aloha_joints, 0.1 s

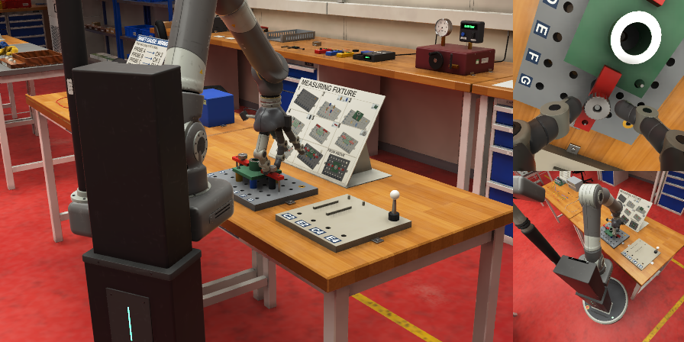R joints -5 18 -9 119 -9 50 -13, 515 -27 97, 1 0 -100, 99 -13 1, 36, tips 0 -31 175, 30 124 157, 0 28 178, -30 123 158. Torso joints 732. Base. Camera -1105 -778 674, 85 42 -32, 44 -90 -3
[-0.080, 0.319, -0.157, 2.076, -0.155, 0.869, -0.221, 0.23, 0.000, -0.031, 0.175, 0.030, 0.124, 0.157, 0.000, 0.028, 0.178, -0.030, 0.123, 0.158, 0.732, 0.000, 0.000, 0.000]

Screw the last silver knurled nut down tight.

[-0.008, 0.315, -0.076, 2.077, -0.189, 0.868, -0.592, 0.24, 0.000, -0.031, 0.175, 0.030, 0.124, 0.157, 0.000, 0.028, 0.178, -0.030, 0.124, 0.157, 0.732, 0.000, 0.000, 0.000]
